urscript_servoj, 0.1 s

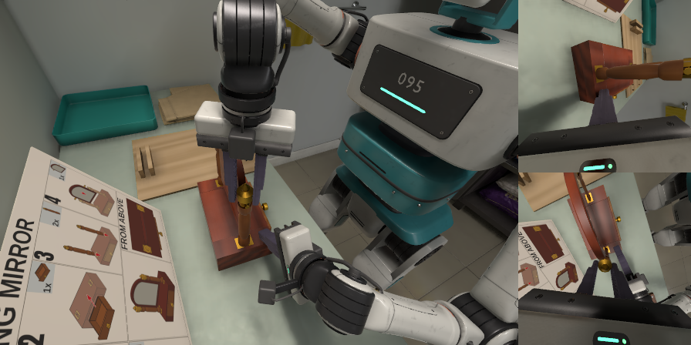R joints 116 10 -105 82 -63 84 11, 459 -7 1039, 0 0 -100, -84 55 0, 31. L joints 19 18 -21 107 -109 87 37, 408 1 879, -1 -80 -60, -2 -60 80, 0. Torso joints 363. Base. Camera 576 244 1367, -35 -62 -70, -89 45 6
servoj([2.0295, 0.1747, -1.8403, 1.4374, -1.0973, 1.4683, 0.1855]) # right
rq_move(193) # right
servoj([0.3367, 0.3069, -0.3673, 1.8653, -1.8983, 1.5261, 0.6490]) # left
rq_move(255) # left
set_torso([0.363])
set_base([0.000, 0.000, 0.0000])

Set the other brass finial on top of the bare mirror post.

servoj([2.0537, 0.1686, -1.8831, 1.4323, -1.0640, 1.4412, 0.4623]) # right
rq_move(206) # right
servoj([0.3378, 0.3043, -0.3810, 1.8540, -1.9195, 1.5275, 0.6515]) # left
set_torso([0.361])
